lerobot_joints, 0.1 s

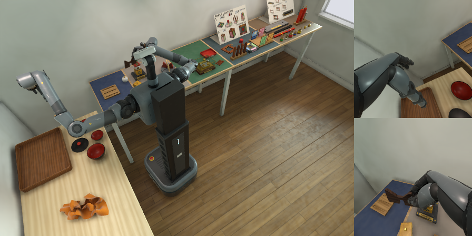R joints 31 60 -13 125 68 -65 68, 580 -140 269, 3 66 -75, 100 -4 1, 2, tips 16 37 124, 24 55 125, 6 55 124, -14 42 56. L joints -13 94 55 93 95 -95 3, 432 568 417, 0 0 -100, -100 0 0, 96, tips 17 13 122, 29 -106 123, 6 -107 125, -18 -107 121. Torso joints 596. Base. Camera -844 461 1300, 52 -36 -78, -62 -78 -5
{"right_j1.pos": 30.7, "right_j2.pos": 60.2, "right_j3.pos": -13.2, "right_j4.pos": 124.6, "right_j5.pos": 68.2, "right_j6.pos": -65.5, "right_j7.pos": 68.1, "right_grip.pos": 2, "right_thumb_x.pos": 15.9, "right_thumb_y.pos": 36.7, "right_thumb_z.pos": 123.6, "right_index_x.pos": 24.2, "right_index_y.pos": 54.7, "right_index_z.pos": 125.3, "right_middle_x.pos": 5.6, "right_middle_y.pos": 55.4, "right_middle_z.pos": 123.9, "right_ring_x.pos": -13.5, "right_ring_y.pos": 42.4, "right_ring_z.pos": 56.4, "left_j1.pos": -12.8, "left_j2.pos": 93.5, "left_j3.pos": 54.6, "left_j4.pos": 92.5, "left_j5.pos": 95.2, "left_j6.pos": -95.1, "left_j7.pos": 2.9, "left_grip.pos": 100, "left_thumb_x.pos": 16.8, "left_thumb_y.pos": 12.6, "left_thumb_z.pos": 122.0, "left_index_x.pos": 29.1, "left_index_y.pos": -106.0, "left_index_z.pos": 123.5, "left_middle_x.pos": 5.6, "left_middle_y.pos": -106.9, "left_middle_z.pos": 124.6, "left_ring_x.pos": -18.0, "left_ring_y.pos": -107.0, "left_ring_z.pos": 121.0, "t1.pos": 595.9, "forward.pos": 0.0, "left.pos": 0.0, "turn_left.pos": 0.0}

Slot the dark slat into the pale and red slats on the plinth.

{"right_j1.pos": 23.3, "right_j2.pos": 64.1, "right_j3.pos": -5.3, "right_j4.pos": 122.5, "right_j5.pos": 76.7, "right_j6.pos": -63.5, "right_j7.pos": 58.7, "right_grip.pos": 0, "right_thumb_x.pos": 22.9, "right_thumb_y.pos": 67.7, "right_thumb_z.pos": 108.6, "right_index_x.pos": 22.2, "right_index_y.pos": 36.2, "right_index_z.pos": 117.1, "right_middle_x.pos": 5.6, "right_middle_y.pos": 42.2, "right_middle_z.pos": 116.8, "right_ring_x.pos": -13.4, "right_ring_y.pos": 42.4, "right_ring_z.pos": 56.3, "left_j1.pos": -12.8, "left_j2.pos": 93.5, "left_j3.pos": 54.6, "left_j4.pos": 92.6, "left_j5.pos": 95.2, "left_j6.pos": -95.0, "left_j7.pos": 2.9, "left_grip.pos": 100, "left_thumb_x.pos": 16.8, "left_thumb_y.pos": 12.6, "left_thumb_z.pos": 122.0, "left_index_x.pos": 29.1, "left_index_y.pos": -105.9, "left_index_z.pos": 123.5, "left_middle_x.pos": 5.6, "left_middle_y.pos": -106.9, "left_middle_z.pos": 124.6, "left_ring_x.pos": -18.0, "left_ring_y.pos": -107.0, "left_ring_z.pos": 121.0, "t1.pos": 596.0, "forward.pos": 0.2, "left.pos": 0.0, "turn_left.pos": 0.0}
